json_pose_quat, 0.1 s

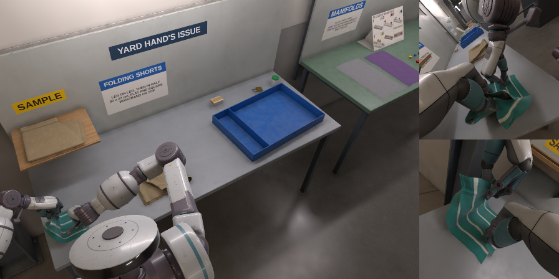R 650 115 840, 2 4 -100, 97 23 3, 0, tips 20 55 153, 30 64 155, 5 57 153. L 706 201 920, 0 -3 -100, 0 100 -3, 0, tips 20 -47 154, 31 -63 155, 5 -62 154. Base. Camera -345 8 2328, 57 -38 -73, -53 -85 2
{"right": {"position": [0.650, 0.115, 0.840], "rotation": [0.004, -0.619, -0.785, -0.020], "gripper": 0.000, "thumb": [0.020, 0.055, 0.153], "index": [0.030, 0.064, 0.155], "middle": [0.005, 0.057, 0.153]}, "left": {"position": [0.706, 0.201, 0.920], "rotation": [0.002, 0.001, 1.000, -0.017], "gripper": 0.000, "thumb": [0.020, -0.047, 0.154], "index": [0.031, -0.063, 0.155], "middle": [0.005, -0.062, 0.154]}, "base": [0.000, 0.000, 0.000]}

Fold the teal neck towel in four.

{"right": {"position": [0.650, 0.115, 0.839], "thumb": [0.026, 0.088, 0.137], "index": [0.028, 0.038, 0.144], "middle": [0.007, 0.049, 0.148]}, "left": {"position": [0.706, 0.191, 0.920], "rotation": [0.004, 0.004, 1.000, 0.022], "thumb": [0.025, -0.083, 0.137], "index": [0.028, -0.038, 0.143], "middle": [0.006, -0.052, 0.148]}}
